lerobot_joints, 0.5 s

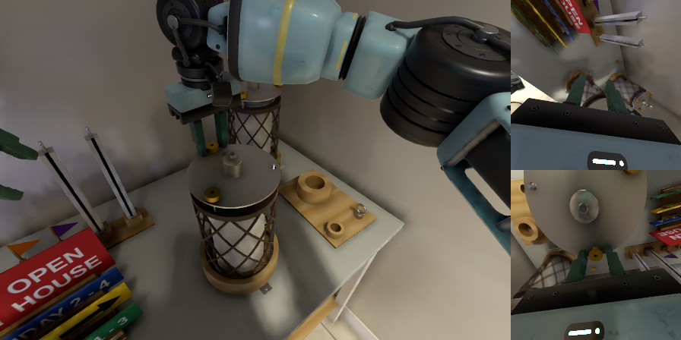R joints 128 6 -93 62 -76 96 -151, 570 -21 1086, -1 0 -100, -47 88 0, 34. L joints 142 53 -84 128 -86 91 -30, 434 196 1177, 49 -7 -87, 84 -25 49, 36. Torso joints 437. Base. Head -12 41. Camera 179 -18 1357, 74 -16 -66, -21 -98 0
{"right_j1.pos": 127.9, "right_j2.pos": 6.1, "right_j3.pos": -92.7, "right_j4.pos": 62.1, "right_j5.pos": -76.3, "right_j6.pos": 96.3, "right_j7.pos": -151.4, "right_grip.pos": 31, "left_j1.pos": 142.0, "left_j2.pos": 52.7, "left_j3.pos": -84.3, "left_j4.pos": 127.6, "left_j5.pos": -85.8, "left_j6.pos": 90.5, "left_j7.pos": -29.6, "left_grip.pos": 33, "t1.pos": 437.2, "forward.pos": 0.0, "left.pos": 0.0, "turn_left.pos": 0.0, "pan.pos": -12.4, "tilt.pos": 41.1}

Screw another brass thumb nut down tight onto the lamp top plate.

{"right_j1.pos": 128.8, "right_j2.pos": 6.2, "right_j3.pos": -94.3, "right_j4.pos": 62.2, "right_j5.pos": -74.6, "right_j6.pos": 95.0, "right_j7.pos": -105.8, "right_grip.pos": 13, "left_j1.pos": 142.0, "left_j2.pos": 52.7, "left_j3.pos": -84.3, "left_j4.pos": 127.6, "left_j5.pos": -85.8, "left_j6.pos": 90.5, "left_j7.pos": -29.6, "left_grip.pos": 33, "t1.pos": 437.2, "forward.pos": 0.0, "left.pos": -0.1, "turn_left.pos": 0.0, "pan.pos": -12.4, "tilt.pos": 41.1}
